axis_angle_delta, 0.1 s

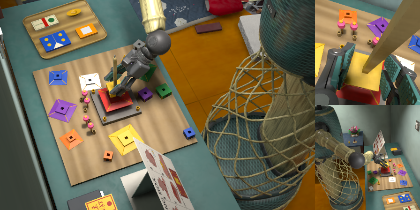R 668 -72 138, 67 12 -73, 16 -99 -1, 52. Camera 821 884 1478, -18 -52 -83, -97 22 7

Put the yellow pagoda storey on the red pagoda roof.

position: 0.0 0.0 -2.5; gripper: 4.8
